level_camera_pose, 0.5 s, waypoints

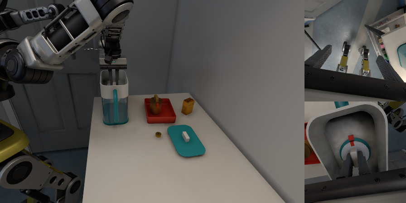R -149 330 706, 0 100 0, -97 0 -23, 14. L -445 278 904, 0 100 0, 90 0 -45, 110. Base. Camera 501, 4 51 86, 100 -7 0
R463582427500600500403500477014 L389570476500600500590500455110 B500500500

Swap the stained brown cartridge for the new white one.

R463583427500600500403500477042
